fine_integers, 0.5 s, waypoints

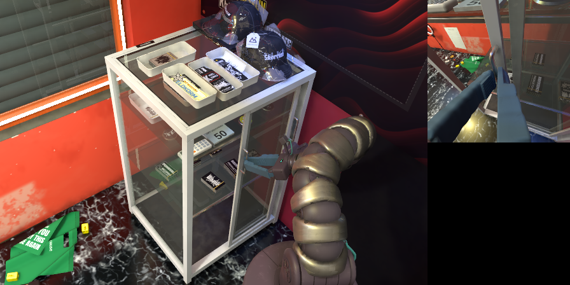R 321 531 245, -37 81 -46, 91 42 0, 7. Camera -498 -210 1417, 47 54 -70, 78 -62 5
32144,53138,24503,-11444,-17830,-6957,692

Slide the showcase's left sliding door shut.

26209,53099,24653,-11402,-17851,-6922,0
